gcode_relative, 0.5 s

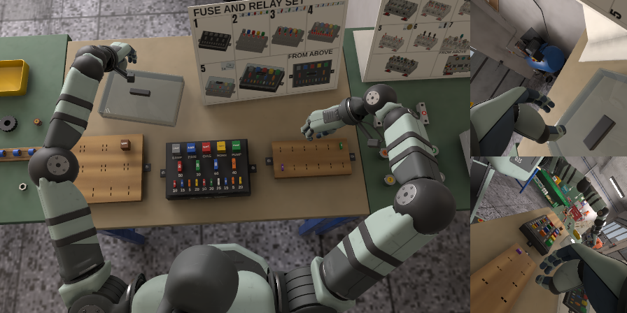R 461 -286 996, 0 9 -100, -1 100 9, 10, tips 12 28 104, 20 50 105, 6 51 105, -9 34 56. L 707 216 968, 0 0 -100, -97 26 0, 35, tips 13 -16 105, 20 -63 106, 5 -63 105, -8 -34 55. Base. Camera 123 -68 1897, 31 -1 -95, -4 -100 -1

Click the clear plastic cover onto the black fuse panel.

T1 G91 G1 X-0.1 Y0.5 Z0.1 A0.0 B0.0 C0.0 S10.1
T2 G91 G1 X-46.6 Y-16.5 Z-18.2 A-0.4 B-0.4 C3.3 S34.9
